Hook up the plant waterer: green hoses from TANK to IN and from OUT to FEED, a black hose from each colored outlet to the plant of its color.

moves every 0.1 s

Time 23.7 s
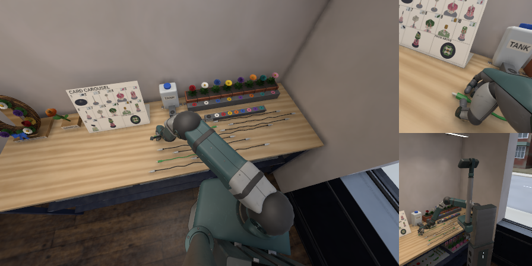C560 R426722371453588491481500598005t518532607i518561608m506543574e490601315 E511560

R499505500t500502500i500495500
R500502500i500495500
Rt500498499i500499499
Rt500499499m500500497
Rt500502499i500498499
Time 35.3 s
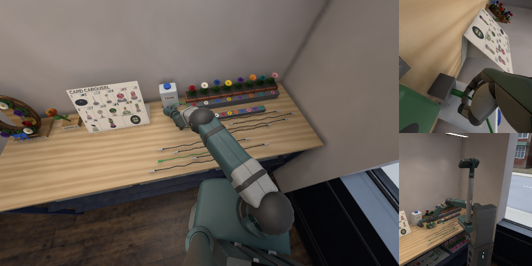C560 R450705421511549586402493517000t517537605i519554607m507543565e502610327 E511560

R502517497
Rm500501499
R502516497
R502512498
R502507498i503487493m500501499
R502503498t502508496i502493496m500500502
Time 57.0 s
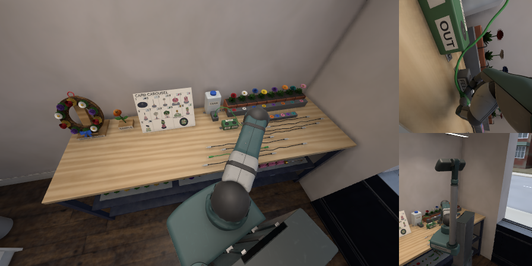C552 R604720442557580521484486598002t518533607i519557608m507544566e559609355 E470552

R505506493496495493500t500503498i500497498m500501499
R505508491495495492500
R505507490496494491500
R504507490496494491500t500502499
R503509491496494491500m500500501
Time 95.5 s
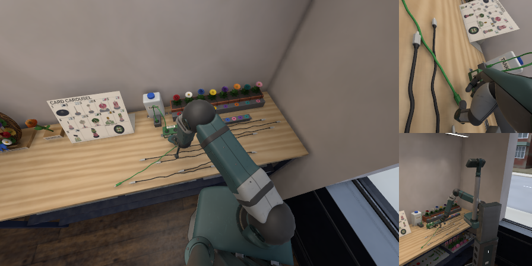C557 R462716367513597519419500558013t517527606i517567608m506544573e500582317 E510557

R500485500i500499500m500500501
R500489500
hold
hold
hold
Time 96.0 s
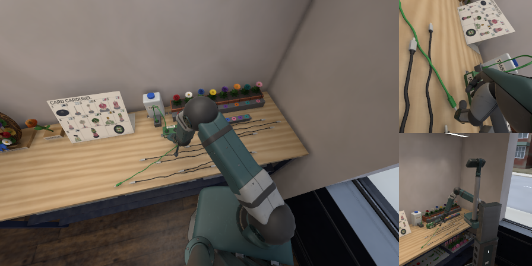C557 R462712367514597519419500558013t517528606i517567608m506544574e501578316 E510557

R504502504500501500500t500501500i500499500
R507504509500502500500t501505498i501495498m500500498
R508504510500502500500t500502499i500497499m500500499
R507504509500502500500t501506498i501494498m500500498
R504503505t500498501i500502501m500500501
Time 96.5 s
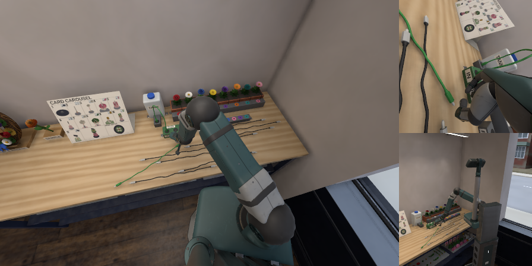C557 R464713371514597518421500561007t517531605i518562606m507544573e502580318 E510557

R502501502
hold
hold
R496507494496505504500
R493514489493510507500
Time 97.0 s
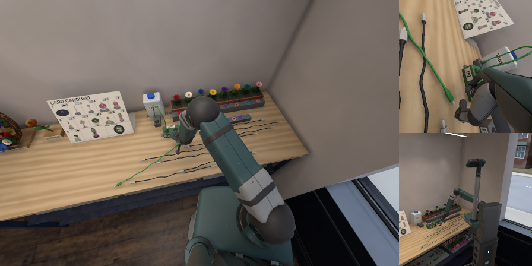C557 R464715370513598516423500564011t517529606i518565607m506544574e502582319 E510557

R493518490493510506500
R496518492495507504500t500505500i500496500
R498514495497504503500
R499510498i500495500
R500506499i500495500
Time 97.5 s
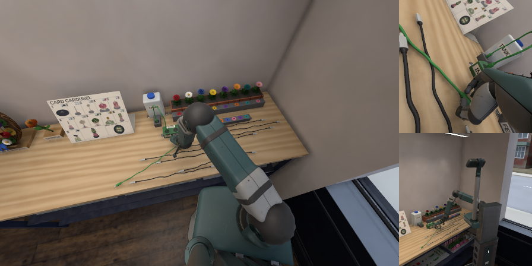C557 R462723366507600507431500572005t517533606i518562607m507544574e499588320 E510557

Rt500501500i500495500
R500500500t500497500i500500499
R500501500500500500500t500499499i500500499m500500498
Rm500500497
R501500499t500502500i500498500m500500497
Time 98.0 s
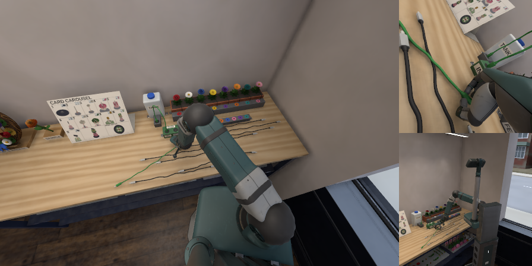C557 R462724366507600506431500572004t517532606i518559607m507544572e499589320 E510557

Rm500500497
R501500500501499500500
R500500500507492497500t501502499m500500498
R500500499513484494500i501498499
R500501499516481493500
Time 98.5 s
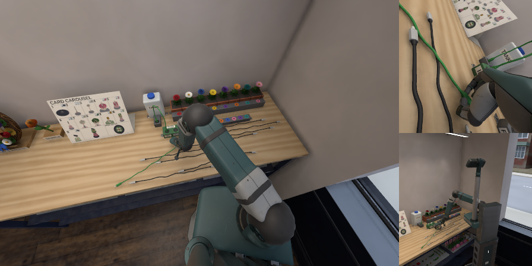C557 R462724366510598518422496563003t518533606i518559608m507544569e499589319 E510557

R499501499517481493500
R500501499518482493500
R500501500518482492500
R500502500518483491500
R500502499519484491500
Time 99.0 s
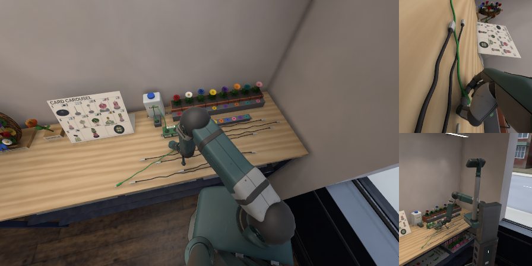C557 R462723367512586549406493534002t518534605i519559607m507544568e496593319 E510557

R500502499520484491500
R500502499519486491500
R500502499511492494500
R501502500504497498500
hold
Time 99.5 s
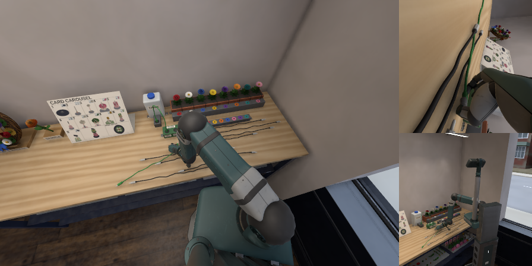C557 R461723368508567574401500510003t518534605i519559607m507544568e494597319 E510557

hold
hold
hold
R501501500t500504499i501493497
R501495500t500509497i501489495m500500499
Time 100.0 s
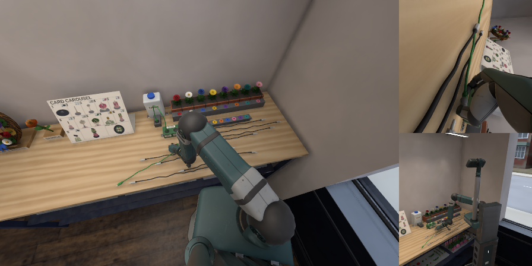C557 R462722368508567574401500510002t518534606i519558607m507544568e495597319 E510557

R501487501499501501500t501513494i502485492m500500497
R500475503497504504500t500510495i502489494
R500466504495506507500i502490494m500500497
R500463507492510511500
R500466510489514516500t501511494m500501498
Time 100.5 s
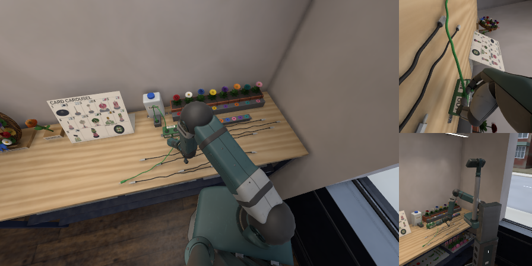C557 R461707370507575566403488523002t518533607i519558608m507544564e498584317 E510557

R499476511487516518500i502489493
R499484512488516518500m500501499
R500489512488515518500t501511494
R500491511488515518500t501511494
R500493511489515518500i500488492
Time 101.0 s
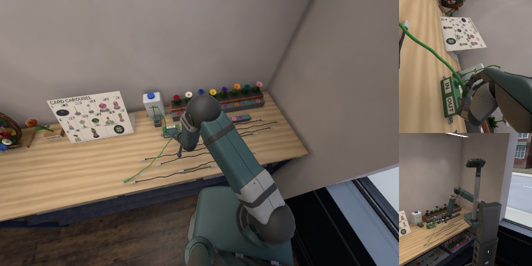C557 R460700375495589546423467555002t517534606i522558608m507545563e503577317 E510557

R500495511489515518500t502512494
R500496510489515519500
R499496510489515519500i501487492
R499497511489514519500
R500498511489514519500t502513493i501487491
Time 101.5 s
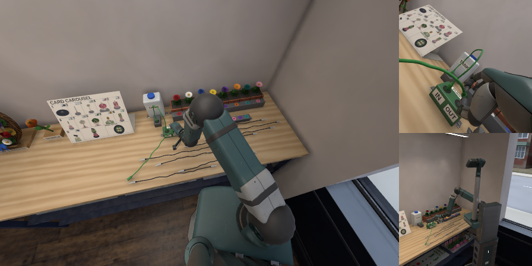C557 R459698381473591531456460580002t517534606i522557608m507545563e505578319 E510557

R500498511489514520500i499487491
R500498511489514520500i500486491
R500499510489514520500t503514493
R500500510489514520500
R500501511490513520500
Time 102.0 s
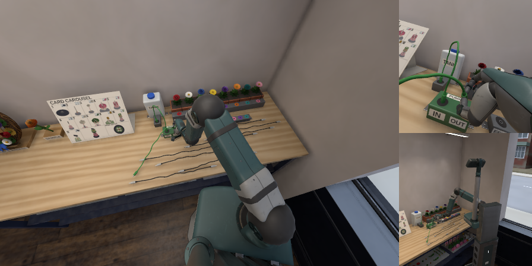C557 R458697386446581523494469595002t517534606i520558608m507545563e506581321 E510557

R499502511490513520500
R499504511489513521500
R500506510489513520500
R500509509491511518500
R500510508493509515500
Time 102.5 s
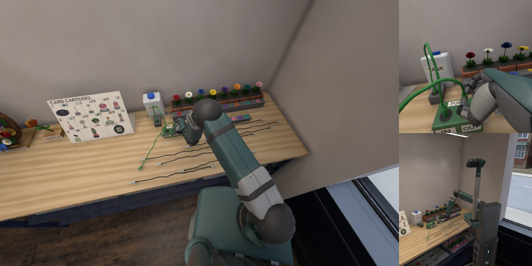C557 R456700392425562524524491597003t517534607i520558608m507545563e506589324 E510557

R500507504496505509500
hold
hold
hold
hold
